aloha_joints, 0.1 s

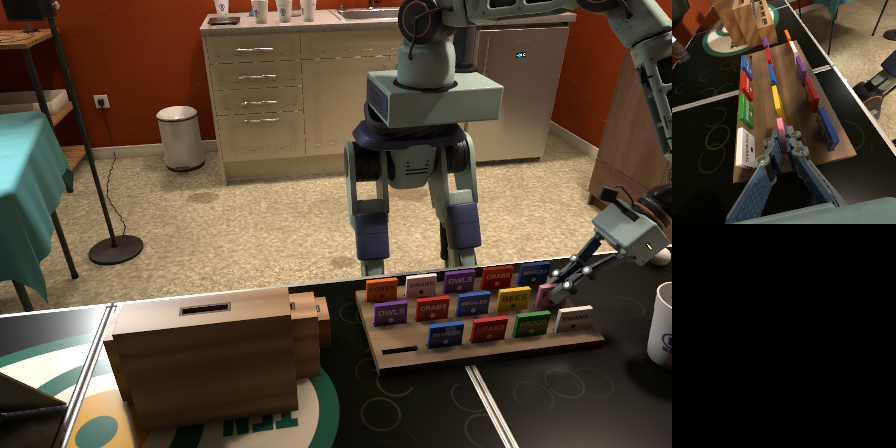R joints -37 73 -11 75 150 -64 144, 521 89 55, -2 -71 -70, -100 3 0, 8. Torso joints 373. Base. Camera 1135 -416 596, -85 15 -50, 18 98 -2
[-0.643, 1.270, -0.184, 1.301, 2.614, -1.112, 2.511, 0.06, 0.373, 0.000, 0.000, 0.000]

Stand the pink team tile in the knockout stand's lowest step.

[-0.621, 1.233, -0.148, 1.326, 2.574, -1.129, 2.527, 0.00, 0.374, 0.000, 0.000, 0.000]
